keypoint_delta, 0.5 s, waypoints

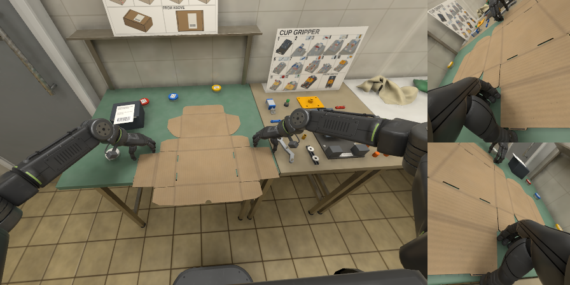R 208 573 444, 6 100 -2, -89 6 45, 62, tips 13 3 105, 17 77 105, 3 77 105, -10 77 102, -23 77 91. L -277 573 409, -5 100 -3, -82 -6 -56, 61, tips 13 -3 105, 17 -77 105, 3 -77 105, -10 -77 102, -23 -78 91. Base. Camera 1437, 0 77 63, 100 0 0

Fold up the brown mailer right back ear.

R500502495497499500504500495t500500500i500499500m500500500r500500500l500501500 L500502496504499498496500494t500500500i500501500m500500500r500500500l499500499 B500499500
